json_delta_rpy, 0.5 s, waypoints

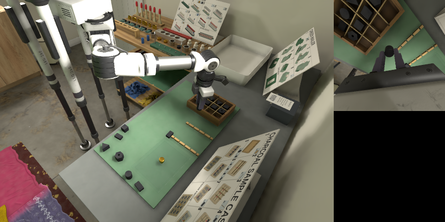R 774 43 919, 0 0 -100, 73 -68 0, 25. Base. Camera 995 -563 1526, -38 58 -72, 82 56 2

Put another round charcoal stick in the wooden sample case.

{"arm": {"position": {"x": 30.9, "y": 61.8, "z": -27.9}, "rotation": {"roll": 0.5, "pitch": -0.2, "yaw": 3.1}, "grip": 0.21}, "base": {"forward": -0.2, "left": 0.0, "turn_left": 0.0}}
